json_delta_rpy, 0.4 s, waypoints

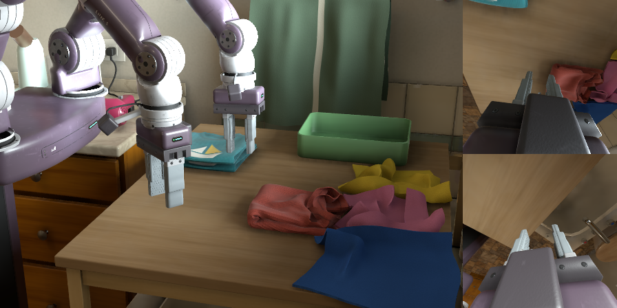R 456 -268 940, 0 0 -100, 77 -64 0, 49. L 498 45 920, 4 -4 -100, 100 0 4, 31. Base. Camera 850 -1221 1383, -26 90 -34, 96 28 -1

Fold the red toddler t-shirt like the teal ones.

{"right": {"position": {"x": 0.6, "y": 0.3, "z": 0.7}, "rotation": {"roll": 0.1, "pitch": -0.2, "yaw": 0.1}}, "left": {"position": {"x": 40.0, "y": -30.0, "z": -20.0}, "rotation": {"roll": 1.2, "pitch": -4.7, "yaw": -0.1}, "grip": 0.22}, "base": {"forward": 0.3, "left": 0.4, "turn_left": 0.0}}
